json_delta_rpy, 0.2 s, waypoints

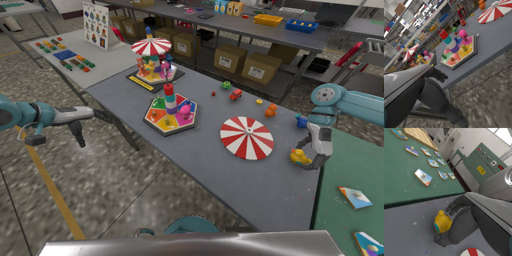R 364 -425 43, -1 0 -100, -98 17 1, 62, tips 15 8 124, 21 85 126, 4 85 125. L 452 330 110, 0 0 -100, -87 50 0, 96, tips 15 12 123, 21 -106 124, 4 -106 125. Base. Camera 171 -3 485, 61 -2 -79, -3 -100 0

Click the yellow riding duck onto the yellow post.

{"right": {"position": {"x": 0.2, "y": 0.0, "z": -6.4}, "rotation": {"roll": 0.0, "pitch": -0.2, "yaw": 0.0}, "grip": 0.43, "thumb": {"thumb_x": 0.0, "thumb_y": 11.1, "thumb_z": 0.0}, "index": {"index_x": 0.0, "index_y": -11.1, "index_z": 0.0}, "middle": {"middle_x": 0.0, "middle_y": -12.1, "middle_z": 0.0}}, "left": {"position": {"x": -0.1, "y": 0.2, "z": -0.4}}, "base": {"forward": 0.1, "left": 0.2, "turn_left": 0.0}}
